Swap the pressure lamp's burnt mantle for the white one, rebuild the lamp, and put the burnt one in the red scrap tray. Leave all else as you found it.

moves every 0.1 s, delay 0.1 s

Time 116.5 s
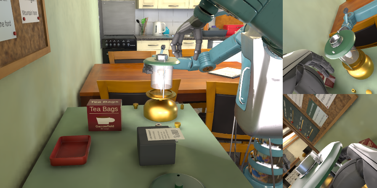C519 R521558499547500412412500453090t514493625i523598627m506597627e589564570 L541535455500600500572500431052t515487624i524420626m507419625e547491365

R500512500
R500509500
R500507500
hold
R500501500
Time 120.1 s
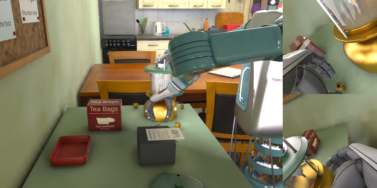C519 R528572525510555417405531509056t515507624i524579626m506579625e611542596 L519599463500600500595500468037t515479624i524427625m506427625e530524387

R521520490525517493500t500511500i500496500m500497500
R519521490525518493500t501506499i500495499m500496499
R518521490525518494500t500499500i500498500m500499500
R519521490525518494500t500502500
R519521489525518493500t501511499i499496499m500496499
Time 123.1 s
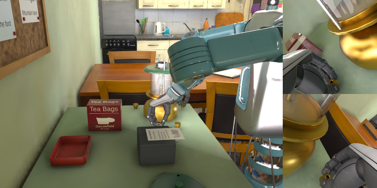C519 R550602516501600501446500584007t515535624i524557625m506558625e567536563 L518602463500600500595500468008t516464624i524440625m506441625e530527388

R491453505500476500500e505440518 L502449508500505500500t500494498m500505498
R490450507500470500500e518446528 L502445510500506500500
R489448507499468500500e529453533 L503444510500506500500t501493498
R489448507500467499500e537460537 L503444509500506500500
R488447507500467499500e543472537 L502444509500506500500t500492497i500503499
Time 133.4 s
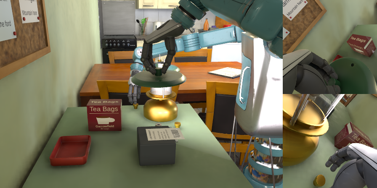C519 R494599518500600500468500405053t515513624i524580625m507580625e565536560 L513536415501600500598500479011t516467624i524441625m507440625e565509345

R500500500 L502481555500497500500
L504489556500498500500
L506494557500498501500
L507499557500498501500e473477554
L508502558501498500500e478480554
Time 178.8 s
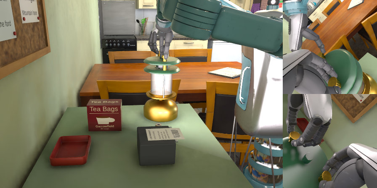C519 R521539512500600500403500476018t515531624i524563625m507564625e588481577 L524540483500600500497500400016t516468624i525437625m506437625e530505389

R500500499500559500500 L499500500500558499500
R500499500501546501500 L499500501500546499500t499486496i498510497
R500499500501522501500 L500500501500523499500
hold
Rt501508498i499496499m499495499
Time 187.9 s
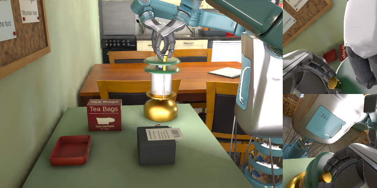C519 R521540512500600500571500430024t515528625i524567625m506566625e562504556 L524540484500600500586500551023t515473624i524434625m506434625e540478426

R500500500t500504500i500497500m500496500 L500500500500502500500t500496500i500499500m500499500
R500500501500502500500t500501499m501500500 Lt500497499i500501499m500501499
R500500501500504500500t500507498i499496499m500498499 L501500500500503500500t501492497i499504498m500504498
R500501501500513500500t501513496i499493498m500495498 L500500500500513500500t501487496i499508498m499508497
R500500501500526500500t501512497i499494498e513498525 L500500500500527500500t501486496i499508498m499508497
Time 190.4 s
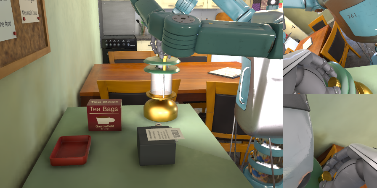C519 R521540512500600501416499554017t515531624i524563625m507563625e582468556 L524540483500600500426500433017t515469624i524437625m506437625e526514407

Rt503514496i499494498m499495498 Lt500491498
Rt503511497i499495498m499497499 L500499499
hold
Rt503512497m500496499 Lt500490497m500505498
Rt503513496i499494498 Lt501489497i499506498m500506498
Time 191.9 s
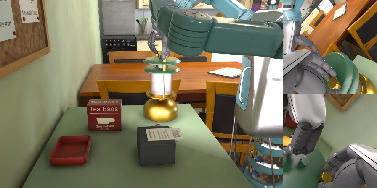C519 R521539512500600501402500482025t516527624i524567625m506567625e587476573 L524540483500600499492499400026t514473624i524432625m507432626e529511392

R499500500499453500500e498538523 L501500500501453500500
R499500501500454500500i500501500e487551517 L501500500500454499500t501501500
R499501502500452500500 L500500501500452499500
R499501502500452500500e478539496 L500500501501452500500
R500500500499468500500 L501499500501468500500
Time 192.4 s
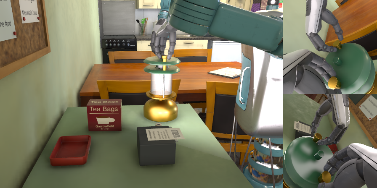C519 R521539513500600500449500414027t516526624i524568625m506567625e584497583 L524540483500600500570500429027t515474624i524432625m507432626e531500391

R500500499500487500500 L500499500
hold
hold
hold
hold
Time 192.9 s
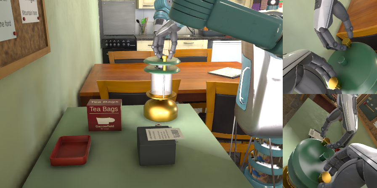C519 R521539512500600500467500406027t516526624i524568625m506567625e580503581 L524540483500600501582500443027t515474624i524432625m507432626e531496396

L500501500
hold
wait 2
R501501500500501500500t500505500i500496500m500496500 L501500501t500495500i500505500m500506499
L500500501499501501500
R500501501500502500500t499505500i500496500m500495500 L500500501499502501500i500505500m500506500
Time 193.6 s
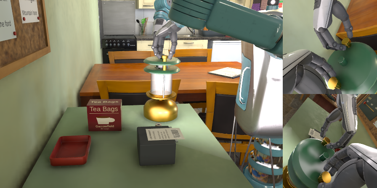C519 R521539512500600500467500406026t516527624i524567625m506567625e580503581 L524540483500600501582500443026t515474624i524433625m507433626e531496396

Rt499502500i500496500m501500500 L500500501500502500500t500499500i500505500m500499500
R500500500500502500500i499500500m500499500 Lt500497499i499501499m500502499
R500500500500503500500t500505499i499498500m500497499 L501500500500503500500t501493498i499502499m500504498
R500500501500511500500t501509497i499497499m500495498 L500500500500511500500
R500500500500521500500t501507498i500497499m500496498 L500500500500521500500i500503499
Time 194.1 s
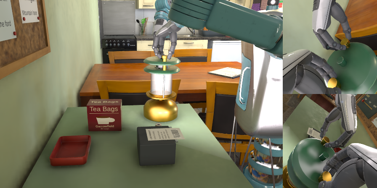C519 R521540512500600500463500407020t515530625i524564625m506564626e581502582 L524540483500600500580500440020t515471624i524436625m507436625e531497396

R501500500500533500500t501507498i500496499m500495498 L500500499500532500500t500494499e501513480
R501500500500542500500t501508498 L500500500500542500500
R501500500500546500500t501509498i499496499m500495499 L500500500500546500500
R500500500500547500500i499495498m500494498e502472489 L499500500500547500500t499493498i499503499m500505498
R500500499500549500500t501510497i499494498 L499500500500549500500t499491497i499504499
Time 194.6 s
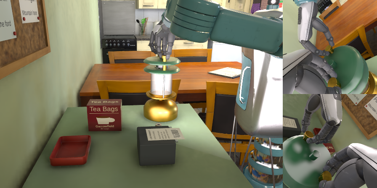C519 R521540512500600500417501445018t515531624i524564625m506564625e586493583 L524540483500600500532500405018t516470624i524437625m507436625e531504389

R500500499500552500500 L499500500500551500500
R500500500500554501500t502510497i499495499e482474465 L499500500500553500500
R500500500500554501500 L499500501500555500500
R500500500500545501500e482482461 L500500501500545500500t498491498
R500500500500524500500 L500500501500524500500
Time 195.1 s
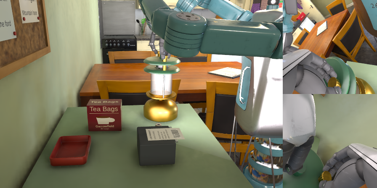C519 R521540512500600500406500534018t515531624i524563625m507564625e580480568 L524540483500600500443500418018t517470624i524437625m507436625e527513401

L500500501499508501500
R501499500500501500500t503509498i499496499
Rt503510498
R500500500t503511497m499494498
Rt501506499i499497499m500497499 Lt498495499i500502500m500502500
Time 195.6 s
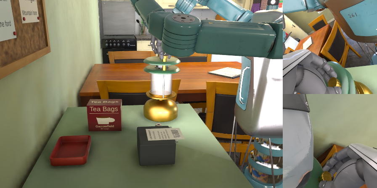C519 R521540512500600500416500554018t515531624i524563625m507564625e577478562 L524540483500600500427500432018t517470624i524437625m507437625e526514407

Rt500501500i500499500m500499500 Lt500499500i500501500m500501500
Rt500499500i500501500m500501500 Lt500501500i500499500m500499500
Rt500498500i500502500m500502500 Lt500502500i500498500m500498500
Rt500498500i500503500m500502500 Li500497500m500497500
R500500500t500497500i500503500m500503500 Lt500502500i500497500m500497500
R500494500t500492500i500507500m500507500 L500494499t499507500i500492500m500492500
R500483501t500489500i500510500m500510500 L500483498500499500500t499513500i500487500m500487500
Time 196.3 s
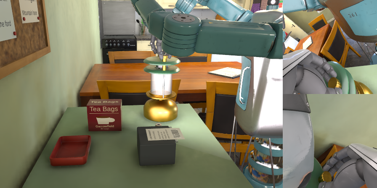C519 R521540512500600500416500554024t515528625i524567625m507566626e577478562 L524540483500600500427500432024t517473624i524434625m507434625e526514407

R500476507500496500500 L499477492500494500500t499517500i500483500m500483500e502485490
R499479520500491500500 L497482481500486500500t499515500i500485500m500486500
R497485534500485500500 L493490467500477500500
R496490546500479500500 L490498456500468500500
R496492553500476500500 L490507453500462500500
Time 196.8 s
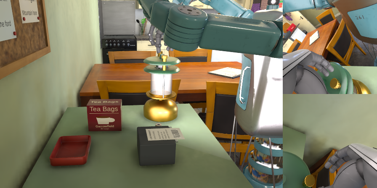C519 R521531520500600500410500543044t515518625i524576625m507576626e584477571 L522532476500600500441500419062t515492625i524414625m507415625e528509397

R497493556500475500500e538524541 L492518458500460500500
R497493556500474499500 L493531468500460500500e526508446
R496493555500474500500 L495543478500460500500e524509459
R496494550500477500500 L496551485500460500500e520512470
R497495539501483500500 L497555488501460500500
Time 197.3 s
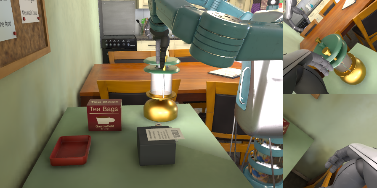C519 R518526548500600499400500499044t515517625i524576625m507576626e602490591 L518544456499600499509499400065t515493625i524413625m507414625e540513367

R498497524501489500500 L498556489501461500500
R499499510501494500500 L498556490501461500500
R500499503 L498556490500460500500
L497556490500460500500
R500500500 L497550491500464501500
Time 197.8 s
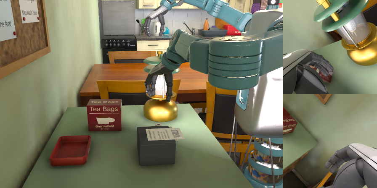C519 R517525560500600500402500480044t515517625i524576625m507576626e605494594 L517574450500600500573500431065t515493625i524413625m507414625e545524361

L498539493500472501500
L498525496500482501500e495514512
L499512498500491501500e497506507
hold
L500501500
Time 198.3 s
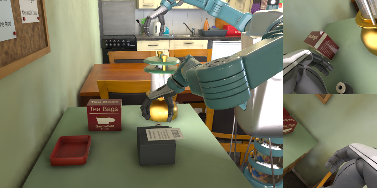C519 R517525560500600500402500480044t515517625i524576625m507576626e605494594 L516591447499600501595501468065t515493625i524413625m507414625e543534366

hold
L500508501499500499500t500495500i500505500m500505500
L501522501499500498500t500489500i500511500m500511500
L501529500t500488500i500512500m500512500
L501525499t500489500i500512500m500512500
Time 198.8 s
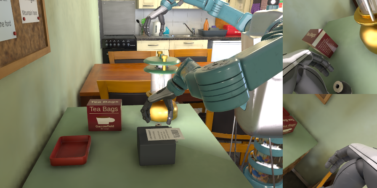C519 R518525560500600500402500480044t515517625i524576625m507576626e605494594 L517595448500600500595500468056t515489625i524418625m507418626e543536367

L500516500t500490500i500512500m500513500
Lt500490500i500511500m500511500
Lt500491500i500505500m500506500
L500500500t500500499i499501500
Lt500496498i499502499m499503498
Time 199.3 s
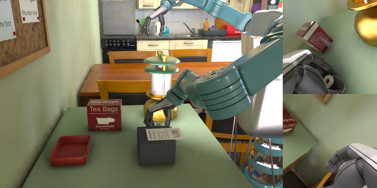C519 R517525560500600500402500480044t515517625i524576625m507576626e605494594 L517603447501600500595499468027t515476625i524434626m507434626e543540367

Lt501493498i499504499m499505498
Lt501489498i499505499m500505498
hold
L499494500t500489498i499505499m500506498
L498482500
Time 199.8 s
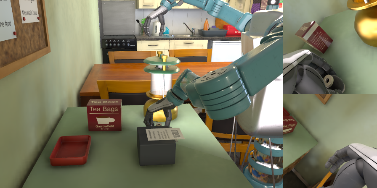C519 R517525560500600500402500480044t515517625i524576625m507576626e605494594 L517603447501600500595499468026t515475624i524434625m507435625e544540367

L489476498500499500500
L472479493499496500500e496483498
L457483489499493500500e495484500
L448484487500492500500e495487502
L444485487500492500500e494489504
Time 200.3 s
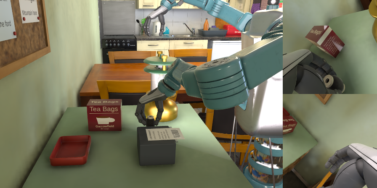C519 R518525560500600500402500480044t515517625i524576625m507576626e605494594 L506593445501600499596499474026t515475624i523434625m506435625e542534367

L442485486500492500500
L442486485500492501500
L443487484500491501500
L444491481500491501500
L445498475500491501500
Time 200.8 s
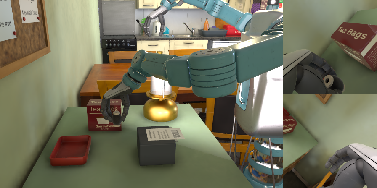C519 R518525560500600500402500480044t515517625i524576625m507576626e605494594 L476586437501600499599499488026t515475624i523434625m506435625e538530371

L448505470500492501500e492499515
L451511466500492501500e493501516
L458512466500492501500e493504517
L468512472499494501500e494505516
L480508482499496501500
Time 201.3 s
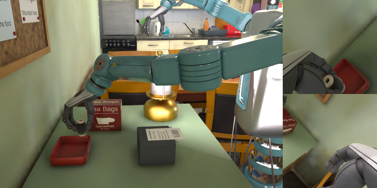C519 R517525560500600500402500480044t515517625i524576625m507576626e605494594 L450588421502600500600499504026t515475624i523434625m506435625e533530380

L491504492
L498502498
hold
hold
L499510500500499501500
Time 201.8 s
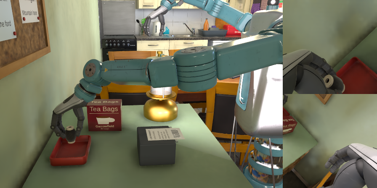C519 R518525560500600500402500480044t515517625i524576625m507576626e605494594 L445590416501600499600499507026t515475624i523434625m506435625e532531383

L498520500501499501500
L498524500
L499522500
L500517500
L500511500
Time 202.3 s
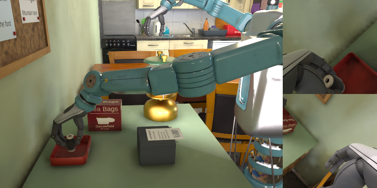C519 R517525560500600500402500480044t515517625i524576625m507576626e605494594 L444599416500600500600500508026t515475624i523434625m506435625e532535386

L500505500
hold
hold
hold
Lt500495499i500503499m500503499
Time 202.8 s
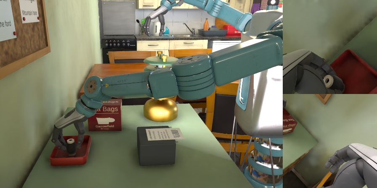C519 R518525560500600500402500480044t515517625i524576625m507576626e605494594 L444602416500600500600500508026t515475624i523434625m506435625e532537387

L500500500500501500500t501500500i500501500m500501500
L500500500500500500500t500501500i500499500m500499500
Lt500501500i500498500m500498500
Lt500502500i500497500m500497500
L500500500500501500500t500503500i500497500m500497500
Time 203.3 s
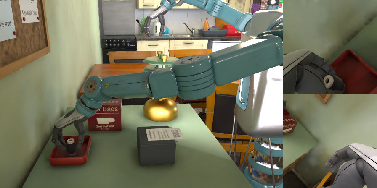C519 R518525560500600500402500480044t515517625i524576625m507576626e605494594 L444602416500600500600500508029t515477624i524433626m506434626e532537387

Lt500508500i500491500m500490500
L500498500500500500500t500510500i500488500m500488500
L500487500t500507500
L501473500t500503500i500495500
L505460499
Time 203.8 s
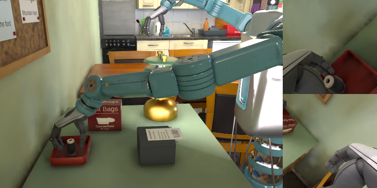C519 R517525560500600500402500480044t515517625i524576625m507576626e605494594 L444600416500600500600500507050t515486625i524421626m506422626e532536386

L511452499e504476479
L519449498e507474474
L526451498e509476473
L529454499
L527456499
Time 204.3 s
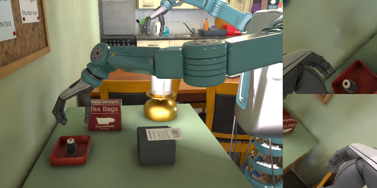C519 R518525560500600500402500480044t515517625i524576625m507576626e605494594 L451576416499600500600501507052t515487624i524420626m506420626e536525374

L522464499
L516474499
L508486500
hold
L500499500
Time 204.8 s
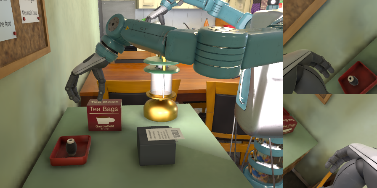C519 R518525560500600500402500480044t515517625i524576625m507576626e605494594 L461560415499600500600501507052t515487624i524420626m506420626e540519367

hold
hold
hold
hold
hold
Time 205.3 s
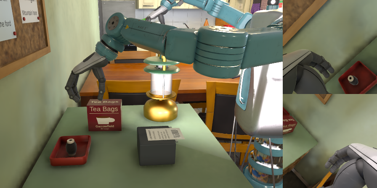C519 R518525560500600500402500480044t515517625i524576625m507576626e605494594 L462559415500600500600500507052t515487624i524420626m506420626e540518367

hold
hold
hold
hold
hold
